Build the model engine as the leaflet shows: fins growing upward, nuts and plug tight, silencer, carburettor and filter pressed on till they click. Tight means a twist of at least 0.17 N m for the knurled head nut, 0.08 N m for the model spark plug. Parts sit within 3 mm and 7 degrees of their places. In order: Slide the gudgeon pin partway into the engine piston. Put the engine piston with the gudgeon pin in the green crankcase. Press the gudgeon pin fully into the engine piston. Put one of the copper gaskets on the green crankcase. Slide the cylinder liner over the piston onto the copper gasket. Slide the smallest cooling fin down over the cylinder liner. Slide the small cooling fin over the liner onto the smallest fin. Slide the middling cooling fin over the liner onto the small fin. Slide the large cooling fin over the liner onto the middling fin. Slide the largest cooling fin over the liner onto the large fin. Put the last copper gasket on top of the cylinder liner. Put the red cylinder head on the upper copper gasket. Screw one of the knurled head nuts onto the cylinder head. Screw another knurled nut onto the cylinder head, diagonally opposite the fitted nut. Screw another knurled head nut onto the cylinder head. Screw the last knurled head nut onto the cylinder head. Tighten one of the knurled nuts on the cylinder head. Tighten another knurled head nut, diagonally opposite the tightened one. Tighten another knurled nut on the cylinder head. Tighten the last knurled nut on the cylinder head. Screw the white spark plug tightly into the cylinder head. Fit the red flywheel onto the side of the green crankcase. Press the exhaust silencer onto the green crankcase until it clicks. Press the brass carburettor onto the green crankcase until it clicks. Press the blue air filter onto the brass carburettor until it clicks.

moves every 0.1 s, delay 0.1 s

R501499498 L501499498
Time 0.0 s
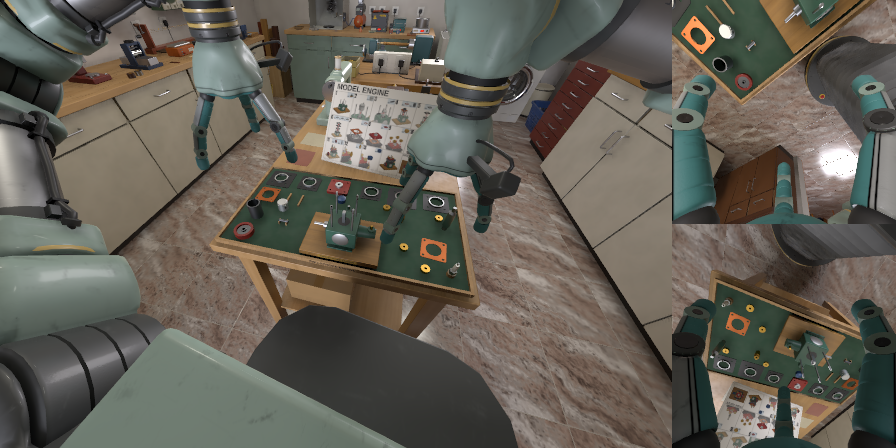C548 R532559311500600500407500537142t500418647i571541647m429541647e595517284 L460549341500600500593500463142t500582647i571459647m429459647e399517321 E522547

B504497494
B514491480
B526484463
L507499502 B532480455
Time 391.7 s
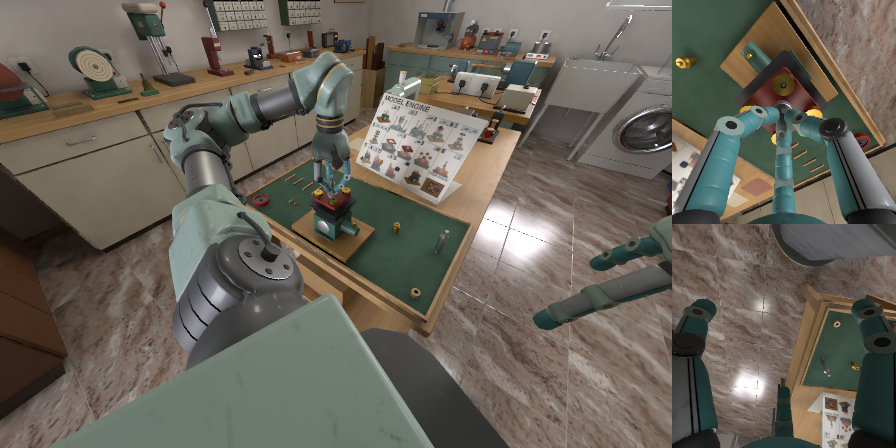C545 R575559273500600500448500586142t500418647i571541647m429541647e609517214 L495585372500600500424500436009t500509647i512493647m488493647e430547356 E559545

L500499498500523500500t500493496i488506494m512506494
L499499498500545500500t500492496i487506494m513506494
L499499498500561500500
L499499499500568500500m513505494
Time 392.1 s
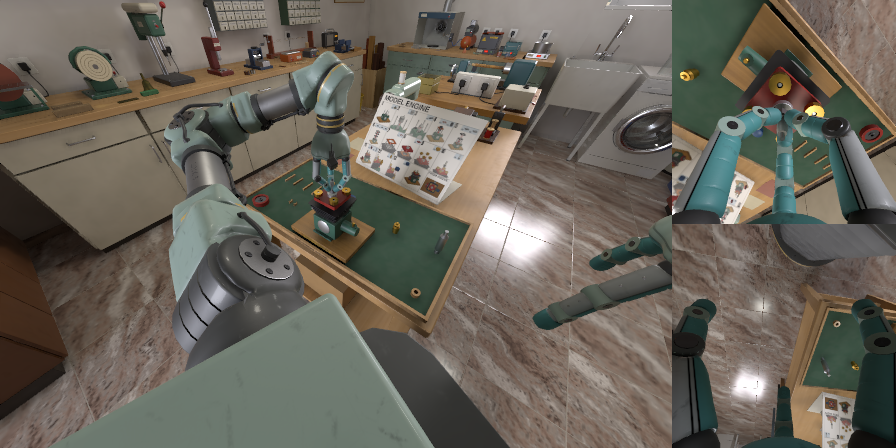C545 R575559273500600500448500586142t500418647i571541647m429541647e609517214 L495585372500600500408500461006t500509646i510494647m489495647e430547356 E559545

L500500499500570500500
L500500498500570500500
L500500498500570500500
L500500498500570500500m514503493
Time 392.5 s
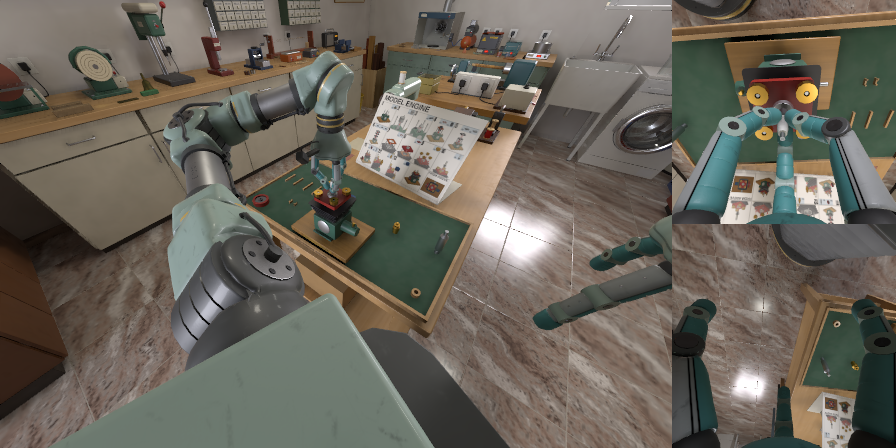C545 R575559273500600500448500586142t500418647i571541647m429541647e609517214 L495585372500600500404500530006t500510646i510494647m489495647e430547356 E559545

L500500498500570500500
L500500497500570500500
L500500497500570500500
L499500497500571500500
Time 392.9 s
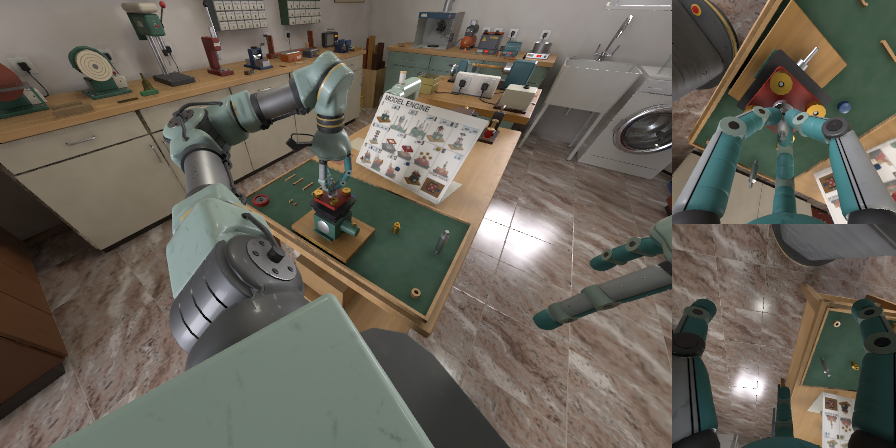C545 R575559273500600500448500586142t500418647i571541647m429541647e609517214 L495585372500600500464500593006t500510647i510495647m489495647e430547356 E559545

L499500497500571500500
L499500497500570500500
L499500496500570500500e501503502
L499500496500570500500t500491495m514502494
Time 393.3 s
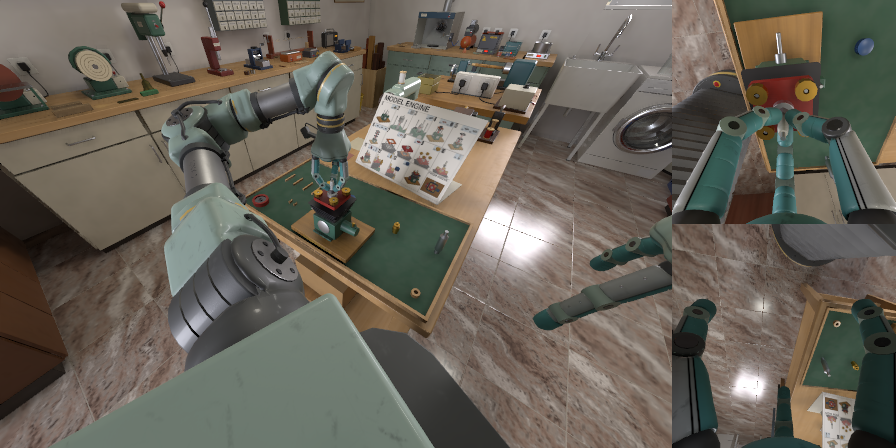C545 R575559273500600500448500586142t500418647i571541647m429541647e609517214 L495585372500600500534500594006t500510647i510495647m489495646e430546356 E559545

L499500496500570500500
L499500496500570500500
L499500496500570500500
L498500497500570500500
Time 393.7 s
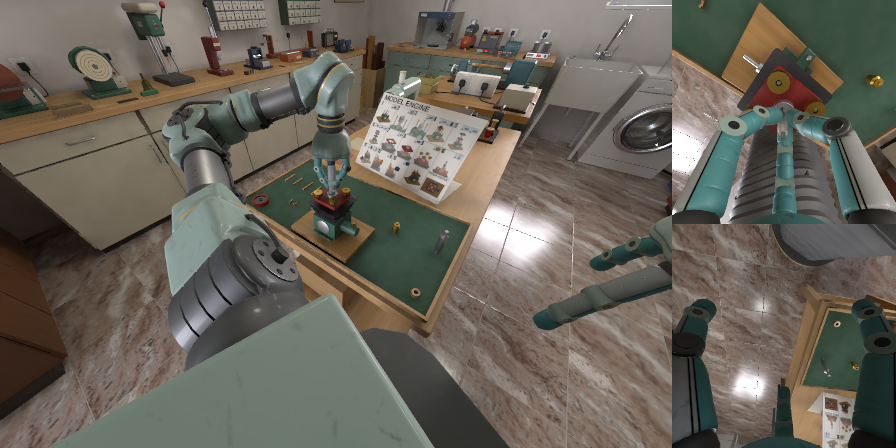C545 R575559273500600500448500586142t500418647i571541647m429541647e609517214 L496585372500600500595500531006t500510647i511495647m490495647e430546356 E559545

L498500497500570500500
L498500497500570500500
L498500497500571500500e498491498
L498500497500571500500
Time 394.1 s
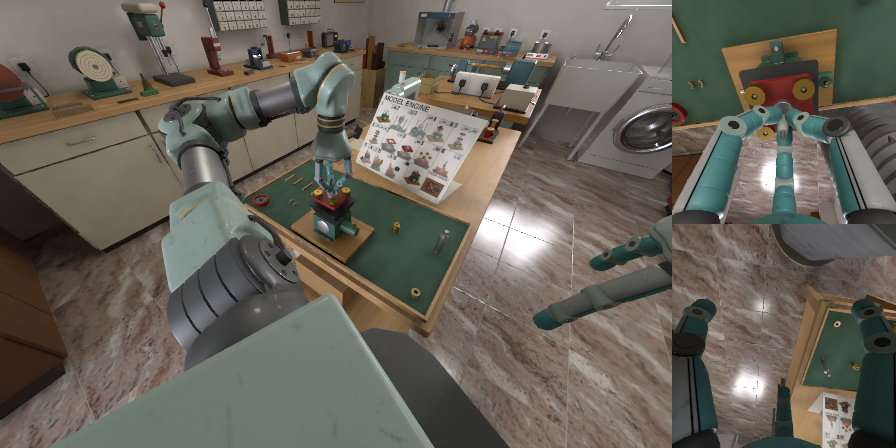C545 R575559273500600500448500586142t500418647i571541647m429541647e608517214 L496585372500600500592500461006t500510646i511495647m490495647e429544356 E559545

L498500498500570500500e497488497
L498500498500570500500
L498500498500570500500e497485496
L498500498500566500500t500493497i490504495m510502496
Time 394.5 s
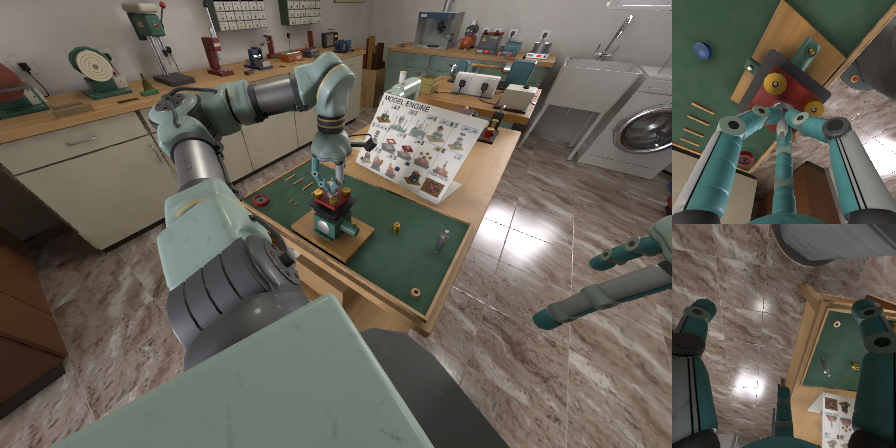C545 R575559273500600500448500586142t500418647i571541647m429541647e609517214 L496586372500600500535500406006t500510646i511495647m490494647e428539354 E559545

L498500498500548500500t500498499i497501499m503501499
Lt500501500i501500500m499500500
Lt500503500i502499500m498499500
Lt500504500i503499500m497498500
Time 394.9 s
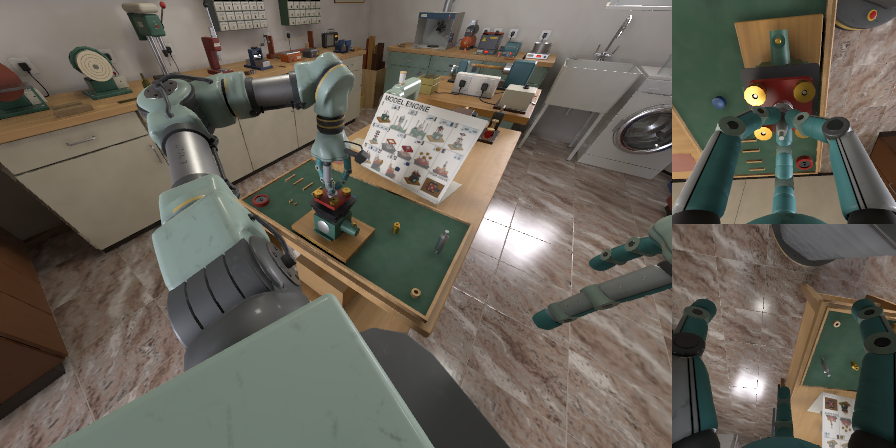C545 R575559273500600500448500586142t500418647i571541647m429541647e609517214 L495586372500600500475501403008t500510647i512494647m489494647e428534353 E559545

Lt500504500i504498500m497498500
Lt500504500m497497500
L499499499500500500500i501498500m498498500
L499499499500496500500t500502500m499499500
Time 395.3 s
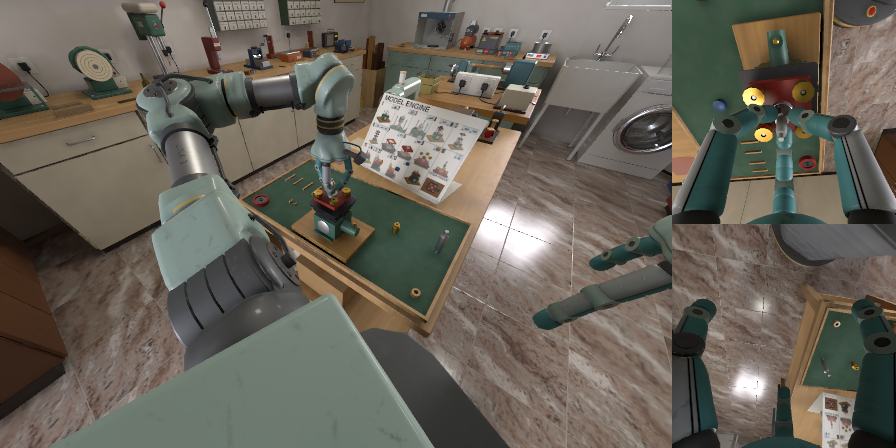C545 R575559273500600500448500586142t500418647i571541647m429541647e609517214 L495586372500600500474500403016t500515646i515492647m486492647e428534353 E559545

L499499499500478500500e502508503
L499498498500456500500
L499498498500439500500e504520506
L499498499500432500500
